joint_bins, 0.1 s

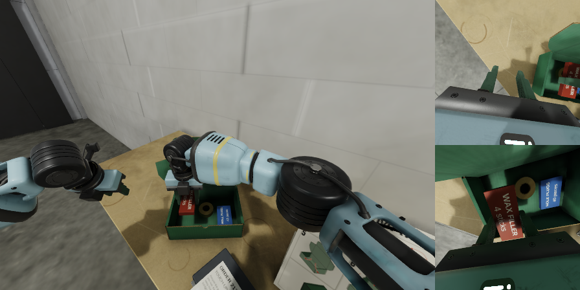R joints 117 -12 -96 51 -86 85 -120, 553 102 894, 0 0 -100, 3 -100 0, 49. L joints 97 62 -63 119 64 -88 55, 530 314 962, 45 3 -89, 5 -100 -1, 40. Torso joints 400. Base. Camera 206 1 1328, 86 0 -52, 0 -100 0

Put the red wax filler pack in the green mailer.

119 123 124 118 124 122 122 108 128 128 128 128 128 128 128 92 128 128 128 128
